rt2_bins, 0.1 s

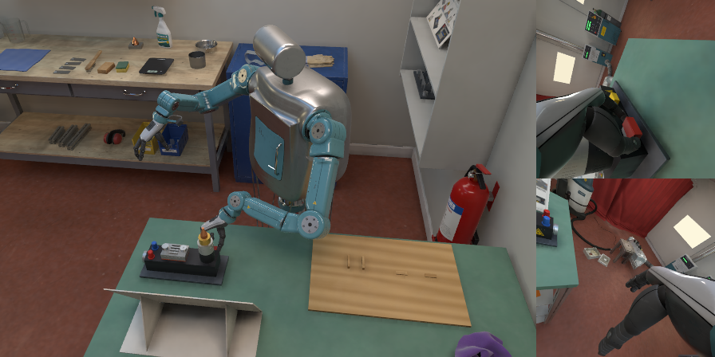R 472 -315 223, 0 0 -100, 100 0 0, 96, tips 15 -12 123, 21 106 124, 4 106 125. L 450 128 53, 26 32 -91, -75 66 2, 21, tips 15 -22 124, 14 -71 125, 7 -45 63. Base. Camera 850 1172 1283, -41 -66 -64, -84 54 -1

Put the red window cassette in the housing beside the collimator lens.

0 128 128 128 128 128 128 0 128 128 128 128 128 128 128 128 128 130 131 128 128 128 128 240 128 128 128 128 128 128 128 128 128 128 128 128
